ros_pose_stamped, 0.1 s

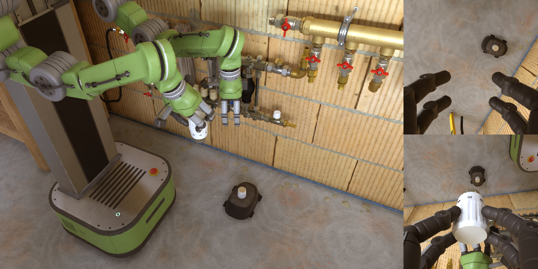R 513 -51 828, 6 42 -91, -99 14 0, 24, tips 19 -19 146, 18 21 146, -18 24 146, -18 -24 146. L 531 137 708, 4 1 -100, -36 93 -1, 52, tips 19 34 146, 18 -34 147, -18 -34 146, -18 33 147. Camera 886 -622 1399, -39 62 -68, 87 48 -6
right_pose: {position: {x: 0.5131, y: -0.0506, z: 0.8276}, orientation: {x: -0.642, y: 0.736, z: 0.141, w: 0.163}}
right_gripper: {position: 0.0242}
right_thumb: {thumb_x: 0.0191, thumb_y: -0.0190, thumb_z: 0.1458}
right_index: {index_x: 0.0184, index_y: 0.0212, index_z: 0.1460}
right_middle: {middle_x: -0.0184, middle_y: 0.0244, middle_z: 0.1461}
right_ring: {ring_x: -0.0184, ring_y: -0.0245, ring_z: 0.1461}
left_pose: {position: {x: 0.5307, y: 0.1368, z: 0.7081}, orientation: {x: -0.184, y: 0.983, z: -0.001, w: 0.021}}
left_gripper: {position: 0.0517}
left_thumb: {thumb_x: 0.0186, thumb_y: 0.0341, thumb_z: 0.1465}
left_index: {index_x: 0.0184, index_y: -0.0336, index_z: 0.1469}
left_middle: {middle_x: -0.0184, middle_y: -0.0339, middle_z: 0.1464}
left_ring: {ring_x: -0.0184, ring_y: 0.0334, ring_z: 0.1466}

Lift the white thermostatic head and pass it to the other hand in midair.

right_pose: {position: {x: 0.5311, y: -0.0267, z: 0.8339}, orientation: {x: -0.642, y: 0.737, z: 0.139, w: 0.157}}
right_gripper: {position: 0.0090}
right_thumb: {thumb_x: 0.0172, thumb_y: 0.0002, thumb_z: 0.1377}
right_index: {index_x: 0.0204, index_y: -0.0117, index_z: 0.1290}
right_middle: {middle_x: -0.0164, middle_y: -0.0095, middle_z: 0.1311}
right_ring: {ring_x: -0.0164, ring_y: 0.0105, ring_z: 0.1301}
left_pose: {position: {x: 0.5283, y: 0.1288, z: 0.7196}, orientation: {x: -0.144, y: 0.985, z: -0.005, w: 0.090}}
left_gripper: {position: 0.0594}
left_thumb: {thumb_x: 0.0186, thumb_y: 0.0378, thumb_z: 0.1465}
left_index: {index_x: 0.0184, index_y: -0.0378, index_z: 0.1469}
left_middle: {middle_x: -0.0184, middle_y: -0.0380, middle_z: 0.1464}
left_ring: {ring_x: -0.0184, ring_y: 0.0375, ring_z: 0.1466}
